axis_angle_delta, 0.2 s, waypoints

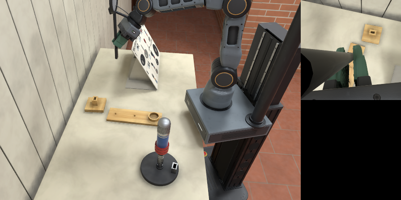R 515 -129 1235, 66 8 -75, 13 -99 0, 11. Base. Camera 596 815 1753, -18 -73 -66, -98 21 4

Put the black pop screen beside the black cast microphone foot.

position: -4.5 3.0 0.0; rotation: 0.29 0.76 -0.58 0.9; gripper: 0.0
base: 0.0 0.0 0.0
